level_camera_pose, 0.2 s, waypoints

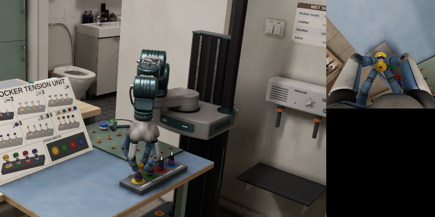R -22 637 1368, 0 100 0, 45 -1 89, 32, tips 0 -25 157, 26 0 157, 0 26 157, -26 0 157. Base. Camera 722, 3 31 95, 100 -9 0
R495659592500600500545499589032t500500500i500500500m500500500r500500500 B500500500

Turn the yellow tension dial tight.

R495659592500600500545499589027m500495500r505500500
